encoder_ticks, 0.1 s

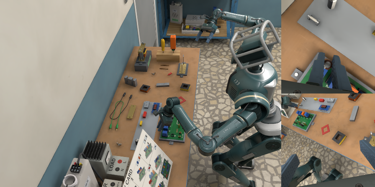R joints 56 116 -37 109 -26 74 -31, 331 -383 301, 42 67 -62, 62 -71 -34, 110. L joints 72 47 -63 103 -124 98 69, 544 261 89, 40 17 -90, 38 -92 0, 14. Torso joints 250. Base. Camera 301 1310 1357, 22 -71 -67, -97 -20 -11
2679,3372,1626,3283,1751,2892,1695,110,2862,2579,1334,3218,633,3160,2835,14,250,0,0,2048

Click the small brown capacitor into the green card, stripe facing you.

2679,3372,1628,3282,1751,2893,1696,110,2881,2578,1314,3263,645,3228,2980,0,250,0,0,2048
